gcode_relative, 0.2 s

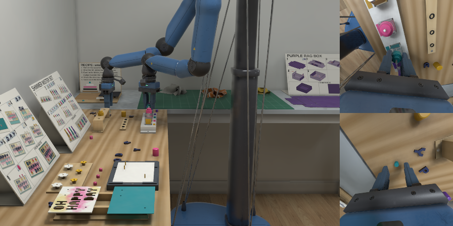R 564 -262 46, 0 0 -100, 17 99 0, 40. L 333 -45 87, 0 0 -100, 89 -46 0, 26. Base. Camera 250 1959 536, -1 -97 -23, -100 1 1

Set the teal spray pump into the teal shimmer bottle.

T2 G91 G1 X-0.1 Y0.0 Z-0.4 A0.1 B0.1 C-25.4 S20.2
